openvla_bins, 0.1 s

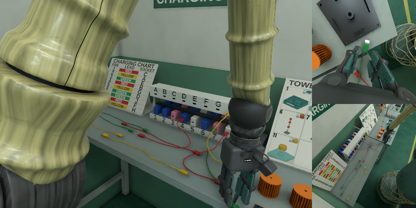R 200 227 545, -2 94 34, -99 3 -14, 33. Base. Camera 435, 2 -94 -34

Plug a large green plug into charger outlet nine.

128 132 129 128 126 127 62 128 128 128
